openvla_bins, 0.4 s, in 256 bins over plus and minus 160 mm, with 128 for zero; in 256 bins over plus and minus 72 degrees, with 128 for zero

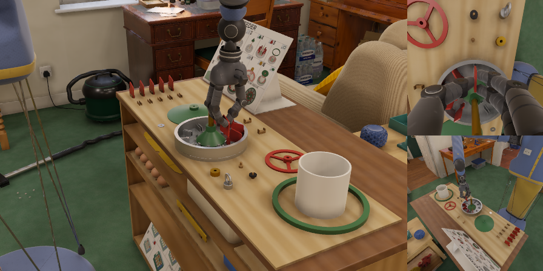R 65 -52 1359, -4 90 43, -90 16 -41, 0, tips 0 -11 176, 15 10 178, -15 11 177. Base. Camera 706, -1 -89 -46

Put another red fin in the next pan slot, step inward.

125 139 133 128 128 128 0 128 128 128 128 128 128 128 128 128 128 128 128
